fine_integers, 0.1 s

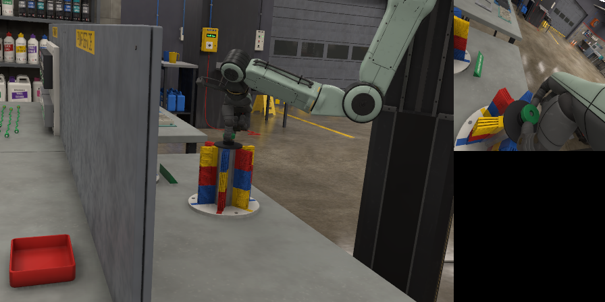R 166 -473 213, 0 -2 -100, -92 -40 0, 18, tips 21 31 129, 23 81 130, 8 54 75, -13 51 68. Base. Camera 1351 322 510, -81 -55 -23, -57 82 7
16550,-47313,21332,26191,-17145,197,1778,2138,3078,12859,2288,8104,13034,833,5428,7550,-1342,5135,6779,0,0,0

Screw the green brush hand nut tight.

16575,-47409,21319,24082,-20137,11,1536,2139,3125,12809,2288,8052,12984,836,5430,7540,-1337,5052,6824,-4,1,-3
